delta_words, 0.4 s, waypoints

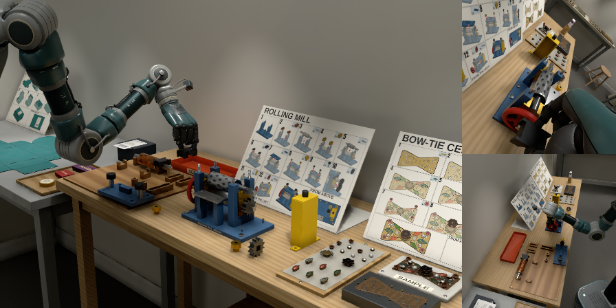R -131 481 1609, 0 100 0, 70 0 -72, 15, tips 15 26 124, 17 67 125, 6 45 62, -10 43 56, -22 42 51. Base. Camera 648, 0 29 96, 100 0 0

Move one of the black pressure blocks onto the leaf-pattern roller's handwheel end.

R right 57 up 8 near 63 tipaway 0 close 15t502523493i502478493m500500500r500501500l500500500 B500500500
